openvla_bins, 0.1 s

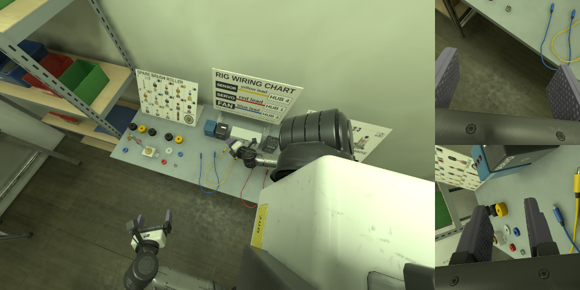R 73 -10 893, -49 -43 75, 45 61 65, 36. L -234 275 588, -13 -46 88, 99 -16 6, 94. Base. Camera 962, 0 -41 -91

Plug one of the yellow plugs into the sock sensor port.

135 139 138 124 155 129 97 128 128 128 128 128 128 255 128 128 128
